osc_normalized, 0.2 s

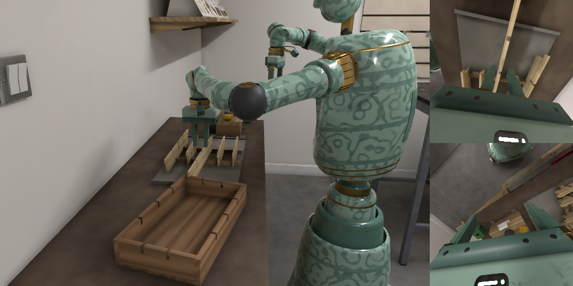R 376 -167 248, 0 0 -100, 0 100 0, 110. L 466 337 119, 0 -1 -100, 96 27 0, 26. Base. Camera -68 1288 497, 43 -84 -33, -89 -45 0

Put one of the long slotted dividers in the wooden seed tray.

[0.000, 0.000, 0.000, 0.000, 0.000, 0.000, -1.00, 0.004, -0.001, -0.066, 0.000, 0.000, 0.000, 0.53, 0.000, 0.000, 0.000]
